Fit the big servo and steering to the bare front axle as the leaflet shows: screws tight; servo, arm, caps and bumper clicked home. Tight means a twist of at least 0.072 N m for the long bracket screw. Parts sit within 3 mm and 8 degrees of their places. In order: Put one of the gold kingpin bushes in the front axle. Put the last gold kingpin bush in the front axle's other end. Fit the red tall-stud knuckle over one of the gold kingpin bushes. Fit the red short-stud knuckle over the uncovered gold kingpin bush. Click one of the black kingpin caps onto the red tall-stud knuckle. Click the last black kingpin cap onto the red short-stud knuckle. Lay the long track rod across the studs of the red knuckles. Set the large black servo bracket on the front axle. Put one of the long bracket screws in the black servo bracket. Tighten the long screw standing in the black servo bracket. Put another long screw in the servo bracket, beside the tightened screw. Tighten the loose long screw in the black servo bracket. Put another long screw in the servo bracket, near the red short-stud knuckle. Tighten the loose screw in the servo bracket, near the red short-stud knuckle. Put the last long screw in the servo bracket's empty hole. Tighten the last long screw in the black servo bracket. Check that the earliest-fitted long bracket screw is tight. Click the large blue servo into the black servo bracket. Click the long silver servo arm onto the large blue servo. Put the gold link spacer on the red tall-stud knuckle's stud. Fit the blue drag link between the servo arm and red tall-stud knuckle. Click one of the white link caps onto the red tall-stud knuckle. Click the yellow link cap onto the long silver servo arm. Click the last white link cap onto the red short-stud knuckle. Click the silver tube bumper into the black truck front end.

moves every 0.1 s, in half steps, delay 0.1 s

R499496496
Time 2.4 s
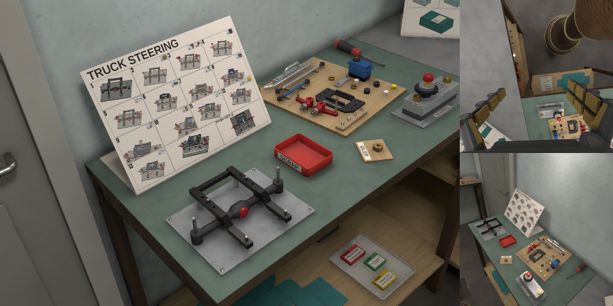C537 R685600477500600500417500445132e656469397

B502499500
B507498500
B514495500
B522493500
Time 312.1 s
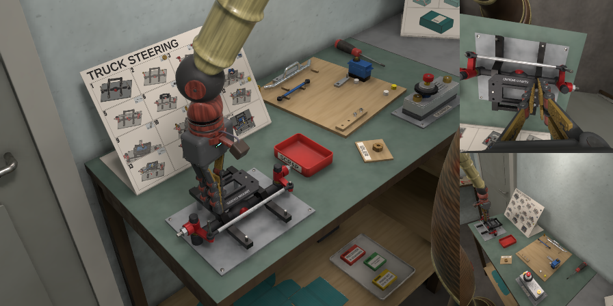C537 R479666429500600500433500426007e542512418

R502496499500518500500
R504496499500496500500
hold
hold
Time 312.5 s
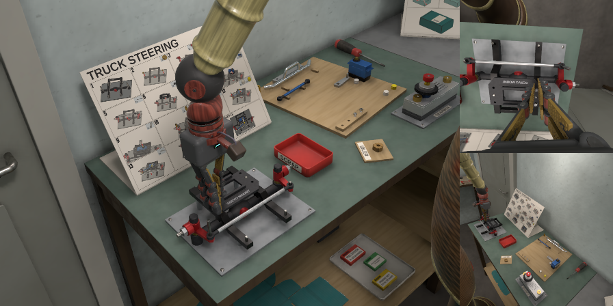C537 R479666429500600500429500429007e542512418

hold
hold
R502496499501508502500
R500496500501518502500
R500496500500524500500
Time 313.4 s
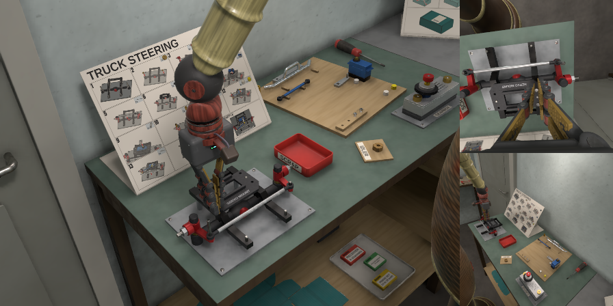C537 R478665428500600500416500445007e542513418

hold
R502496499500502500500
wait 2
R502496499500500500510
R502496499500500500506
hold
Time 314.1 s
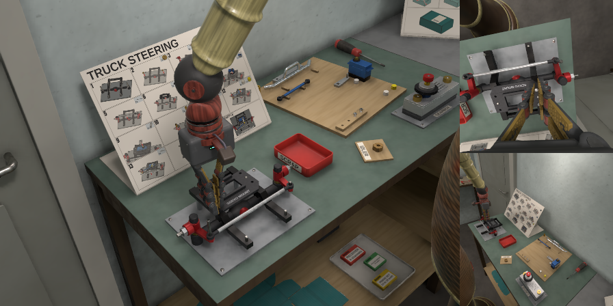C537 R478665428500600500414500449007e542513418

hold
hold
hold
hold
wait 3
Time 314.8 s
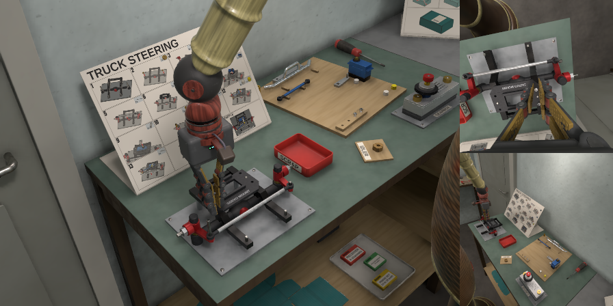C537 R478665428500600500414500449013e542513418

hold
R504496501
hold
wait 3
R504484499
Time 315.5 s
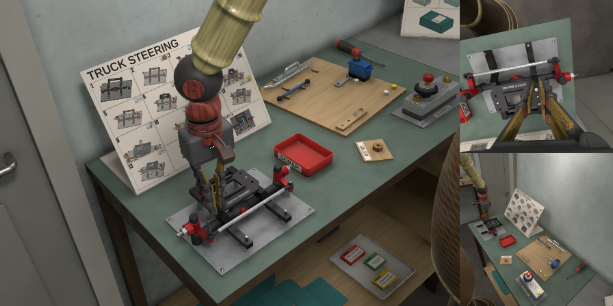C537 R478665429500600500414500449013e542512418

R504468501
R508442504501498502500
R517426514500494500508
R534424529500486500500
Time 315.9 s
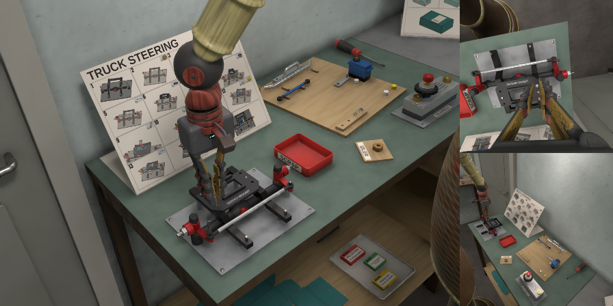C537 R479658429499600500414499448013e545508418

R552440546500478500500
R568464562500470500500
R576484575501466497500
R579494578501464497500
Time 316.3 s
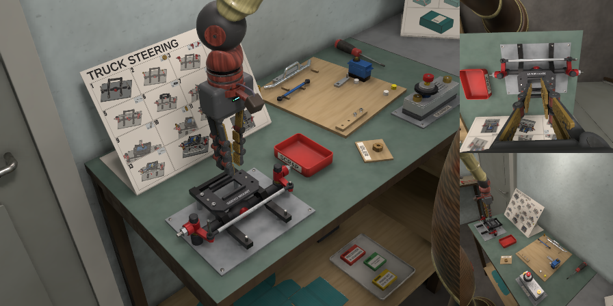C537 R490647440499600500425499434021e555497422

R579496578502462499500
R581496577500462500500
R583496577501464497500
R581496577502464499500
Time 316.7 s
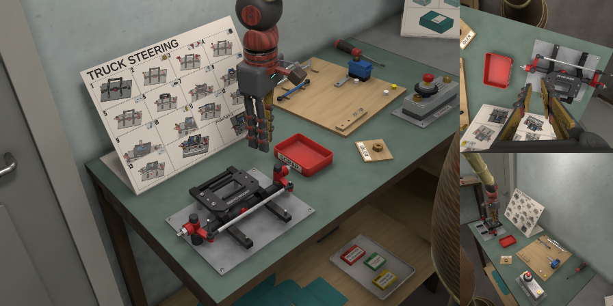C537 R507647457499600499445499416021e564493431

R580498575502464499500
R578498576502464499500
R579498578501464497500
R579496578501464497500
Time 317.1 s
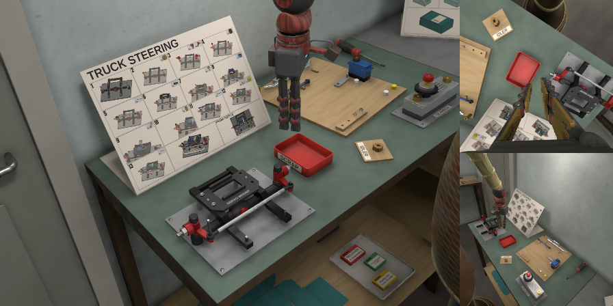C537 R526647475499600500472499404021e574491442

R581496577502464499500
R581496577502462499500
R581496577502462499500
R581498577502464499500
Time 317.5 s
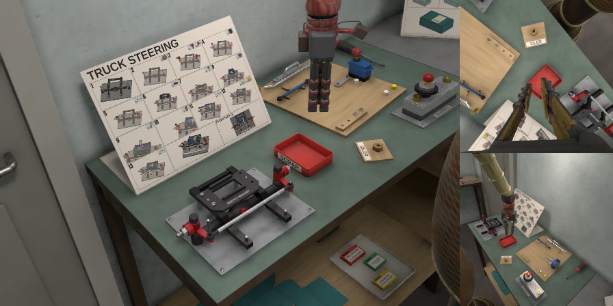C537 R540647489499600499496499400021e581490448

R579498578502464499500
R580498580502464499500
R579502578501464497500
R575512573501466497500
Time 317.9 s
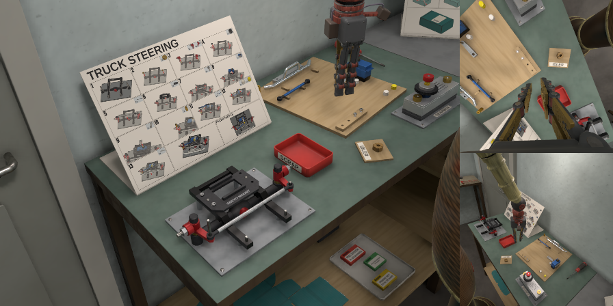C537 R557647506499600499522500402021e590490457

R567524565502470499500
R547534548502478499500
R530540528502486499500
R512536513
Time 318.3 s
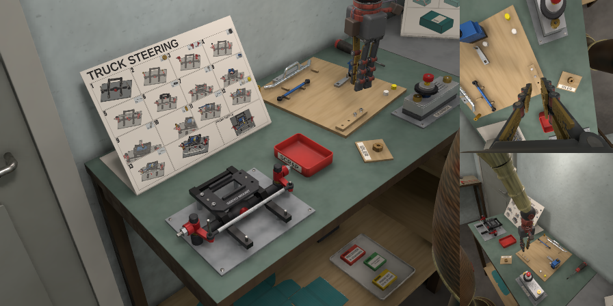C537 R569653518499600499541499409021e596495467

R505526503
R499516498
R499508498502500499500
R501502497
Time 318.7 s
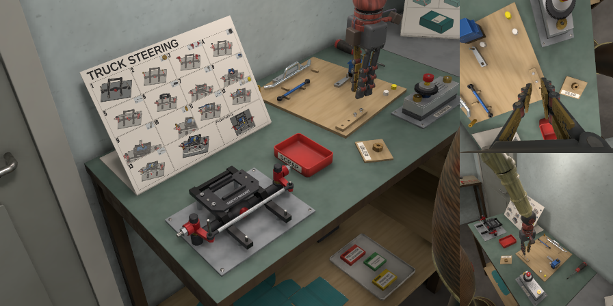C537 R570659519500600500542500409021e595499471

R502500499
hold
R502498499
hold
hold
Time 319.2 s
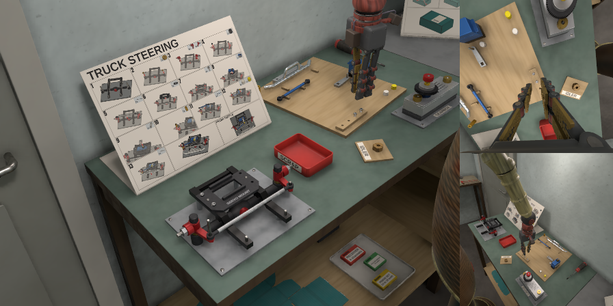C537 R570660519500600500542500409021e594500471

hold
hold
R499498498
hold
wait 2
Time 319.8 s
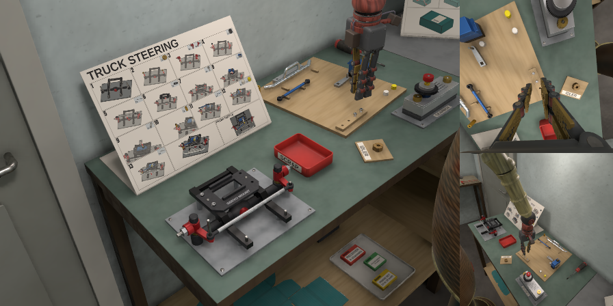C537 R570660519500600500542500409021e594500471

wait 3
R504510499
R503526497
R503544497
R501550497
R503546497
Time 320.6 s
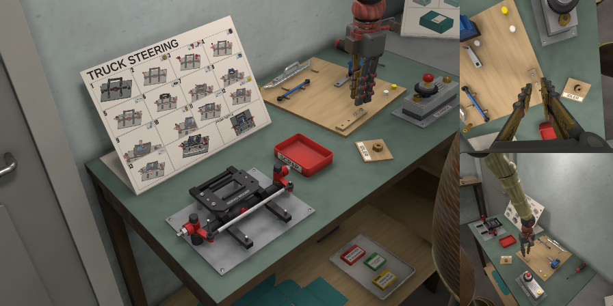C537 R570665519500600500542500409021e593504473

R504530499
R503516497
R502508499
R501504497
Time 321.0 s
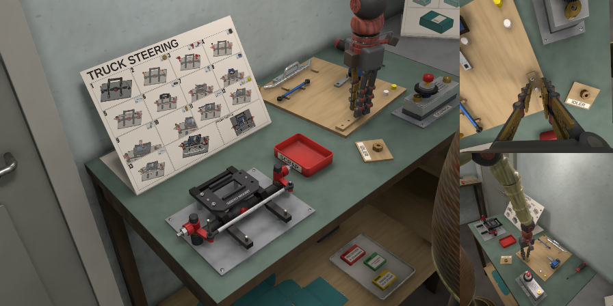C537 R570673519500600500542500409021e591510477

hold
R500498500
R502498499500500500487
hold
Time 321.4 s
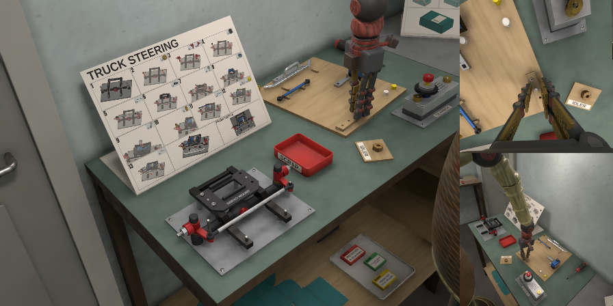C537 R570674519500600500542500409021e591511477

R502496499
hold
hold
hold
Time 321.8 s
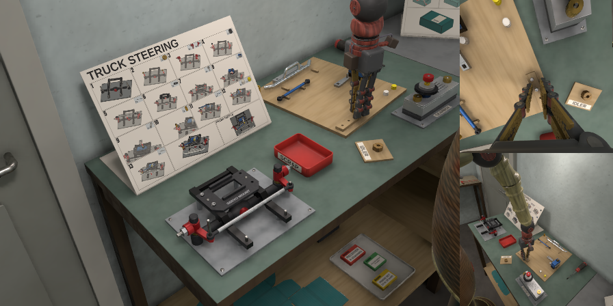C537 R570674519500600500542500409014e591511477

R501496497500500500497
hold
hold
R502498499
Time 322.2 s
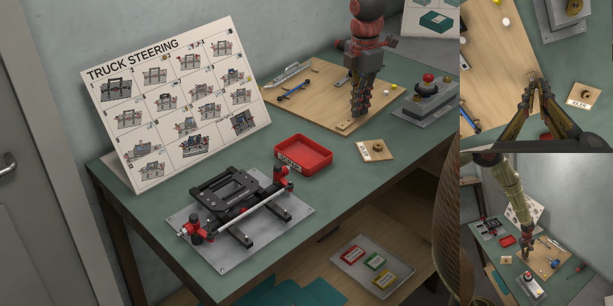C537 R570674519500600500542500409008e591510477

hold
hold
hold
R502484499
R501466497
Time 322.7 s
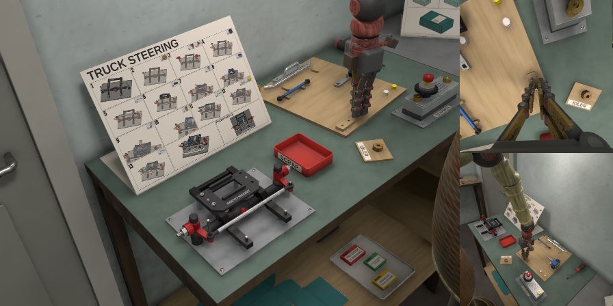C537 R570674519500600500542500409007e591511477

R502436499
R501414496
R495400491500498500500
R484400482500496500500
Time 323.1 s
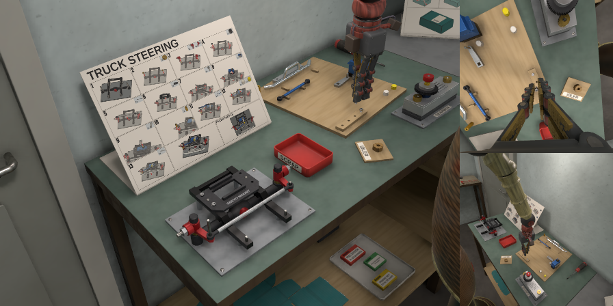C537 R570660518500600500542501409007e594502472

R460416466500490500500
R438440448497484499500
R421468435497480499500
R413484429500478500500
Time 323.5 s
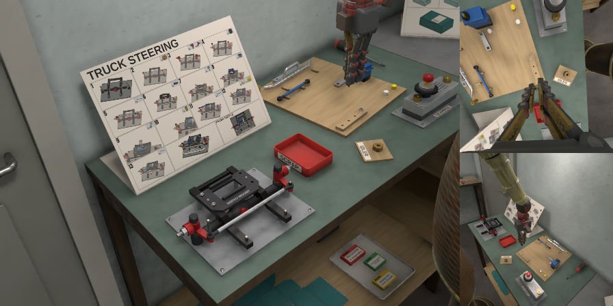C537 R560645510500600501550501413007e594490460

R413496423498476501500
R413498423498476501500
R415498424498478501500
R416498426499478503500
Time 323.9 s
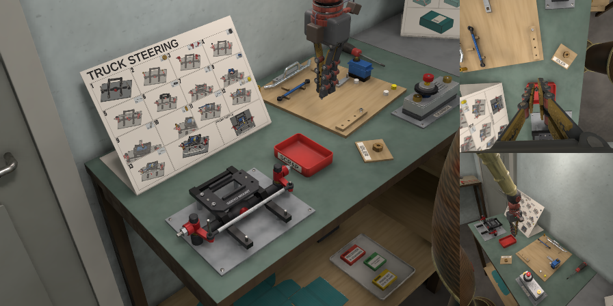C537 R541644495501600501563500422007e584489451

R414498426499476503500
R413500425499476503500
R411500425498478501500
R413500425498478501500
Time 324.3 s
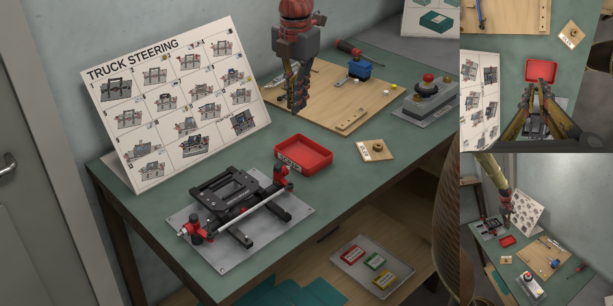C537 R522644480501600501575500434007e575490444

R412502427499476503500
R416508426499476503500
R419518429499478503500
R425530436499480503500
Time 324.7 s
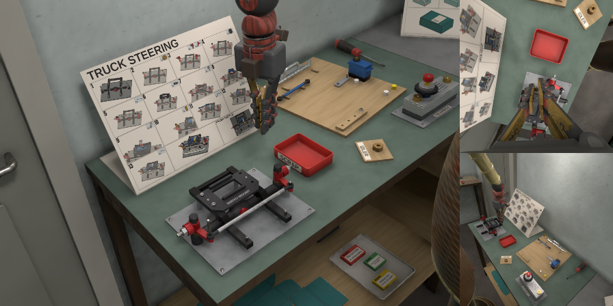C537 R504645465501600501585500447007e564494436

R445542452499486503500
R467548468499490503500
R487542485
R498530494
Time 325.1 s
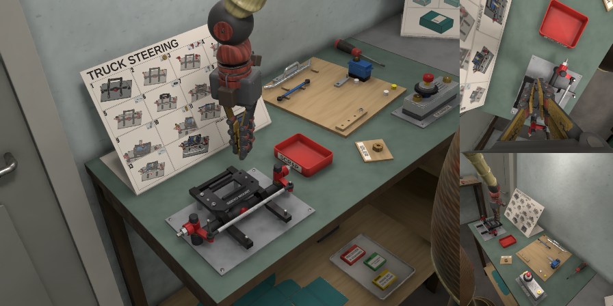C537 R493655456500600501590500455007e554501432

R504516499
R504510499
hold
R502502499
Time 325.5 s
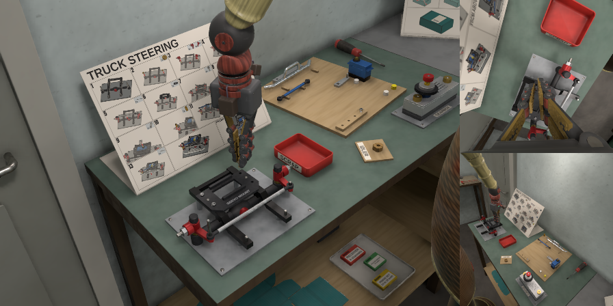C537 R493659456500600500590500456007e552505433

hold
hold
hold
hold
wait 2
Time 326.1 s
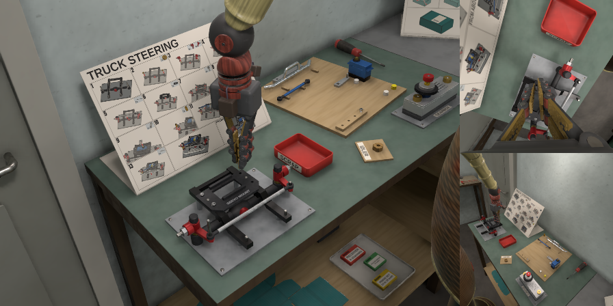C537 R492659456500600500590501456007e552505433

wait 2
R502498499
R502500499
R504504499
R504508499
R504508499
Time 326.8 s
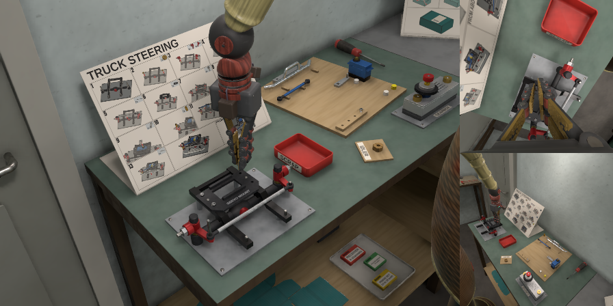C537 R492660456500600500590500456007e551506433

R502508499
R502508499
R504508501
R504506501500500500500
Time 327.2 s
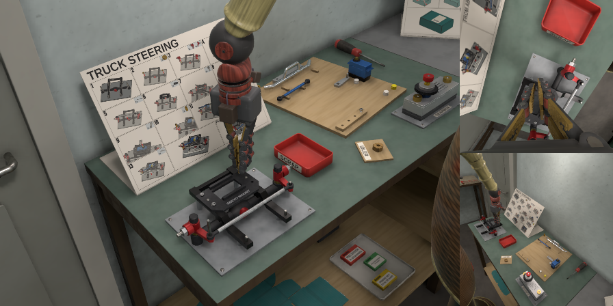C537 R492663456500600500590500456007e550508434

R504506499
R502506499
R504506499
R502496499
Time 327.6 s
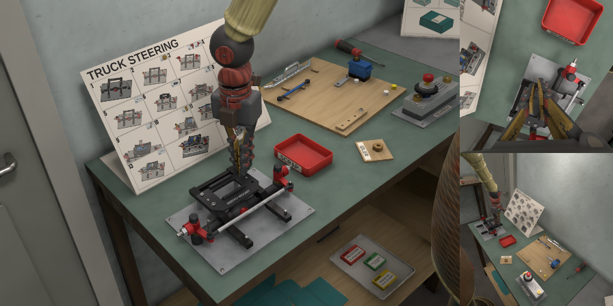C537 R492665456500600500590500456007e549509434

hold
hold
hold
hold
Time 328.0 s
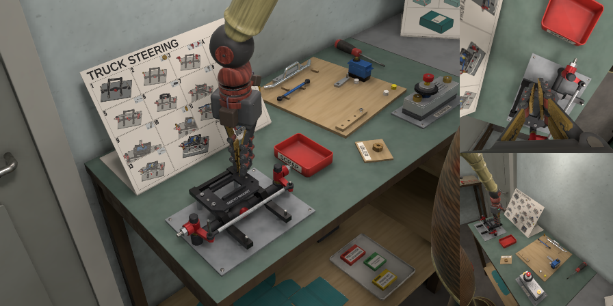C537 R492665456500600500590500456007e549509434

hold
R505496496500548500500
R506496494500596500500
R506496492500618500500
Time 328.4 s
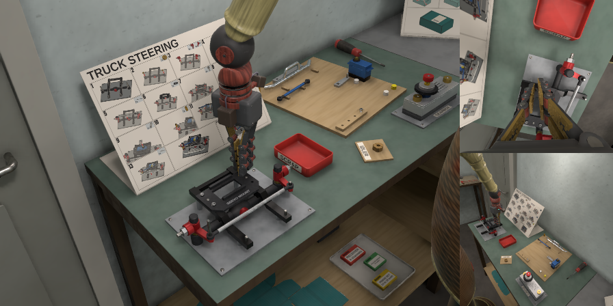C537 R493665455500600500577500437007e549509434

R506496492500612500505
R503496495500574500500
R501496497500522500500
R500496500500458500500
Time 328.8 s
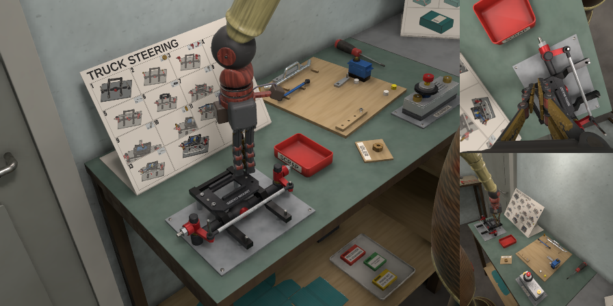C537 R493665454500600500524500403008e550509433

R501498504498406501500
R500498506498384501500
R500498506500382500500
R499496503500380500500
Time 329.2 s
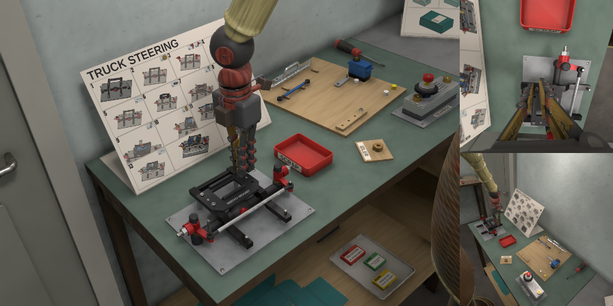C537 R492665455500600500578500438013e549509434

R496496501500380500500
R496496499498380501500
R496496499498380501500
R496496499501382502500
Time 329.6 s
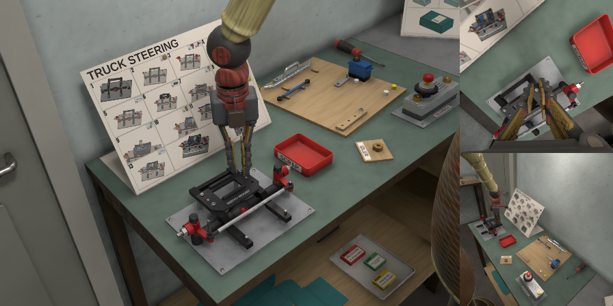C537 R491665456501600500598499520013e549510434

R497496497501390502495
R501496496500430500500
R501496497500482500500
R504498501500544500500
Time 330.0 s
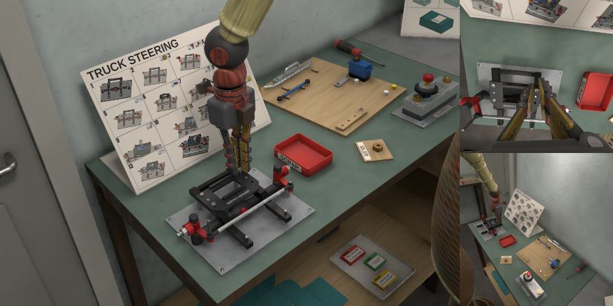C537 R490665455500600500568499574010e548510434

R507496502501590502500
R509496501501614502500
R510496499500620500500
R510496497500620500500
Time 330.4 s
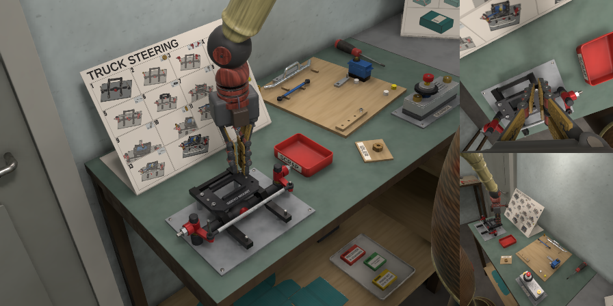C537 R491665456500600500598500518008e549510434

R509496495500620500500
R509496495500620500500
R506496494500618500500
R506496492500618500500
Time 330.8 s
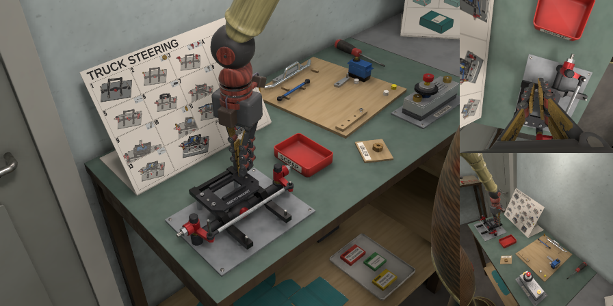C537 R493665456500600501577501436008e549509434

R504496492500612500505
R502496493498572501500
R501496496498520501500
R500496500498456501500
